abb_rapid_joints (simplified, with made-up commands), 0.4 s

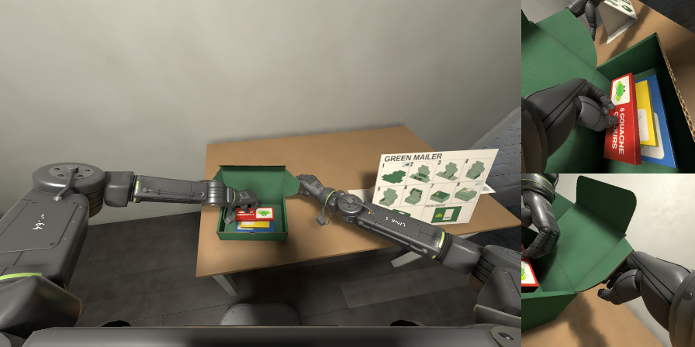R joints 35 57 -68 107 -45 -9 103, 520 -134 133, 48 41 -78, 60 49 63, 9, tips 13 29 105, 17 50 105, 3 50 106, -10 51 102, -23 52 92. L joints 78 36 -116 101 46 -21 33, 468 36 63, 4 -7 -100, -49 87 -8, 9, tips 12 -29 105, 18 -50 106, 3 -50 105, -11 -50 102, -23 -52 92. Torso joints 775. Base. Head 0 49. Camera 128 -2 663, 66 0 -75, 0 -100 0
T_ROB_R: MoveAbsJ [34.7,57.1,-67.6,106.7,-44.6,-8.7,102.7], v10, fine, tool0;
T_ROB_R: g_MoveTo 8.9;
T_ROB_R: Set_thumb [12.7,28.6,104.5];
T_ROB_R: Set_index [17.4,50.1,104.8];
T_ROB_R: Set_middle [3.0,50.0,105.6];
T_ROB_R: Set_ring [-10.4,50.8,102.4];
T_ROB_R: Set_little [-23.4,52.0,91.9];
T_ROB_L: MoveAbsJ [77.6,35.6,-116.5,101.2,46.5,-20.6,32.9], v10, fine, tool0;
T_ROB_L: g_MoveTo 8.9;
T_ROB_L: Set_thumb [12.3,-28.7,104.6];
T_ROB_L: Set_index [17.6,-50.2,105.5];
T_ROB_L: Set_middle [3.4,-50.3,105.2];
T_ROB_L: Set_ring [-10.7,-50.2,102.3];
T_ROB_L: Set_little [-23.2,-52.3,91.7];
Set_torso [775.4];
Set_base [0.0,0.0,0.0];
Set_head [-0.1,48.8];

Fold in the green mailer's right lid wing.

T_ROB_R: MoveAbsJ [45.0,58.8,-81.6,116.1,-36.7,-20.2,97.9], v150, fine, tool0;
T_ROB_R: g_MoveTo 9.3;
T_ROB_R: Set_thumb [12.6,28.1,104.9];
T_ROB_R: Set_index [18.4,50.1,105.0];
T_ROB_L: MoveAbsJ [75.8,35.5,-116.0,100.0,45.0,-19.8,33.1], v20, fine, tool0;
T_ROB_L: g_MoveTo 15.2;
T_ROB_L: Set_thumb [13.3,-23.0,105.9];
T_ROB_L: Set_middle [3.4,-50.7,105.2];
T_ROB_L: Set_ring [-10.7,-50.9,101.6];
T_ROB_L: Set_little [-22.9,-52.8,91.6];
Set_torso [774.3];
Set_base [0.0,0.1,0.0];
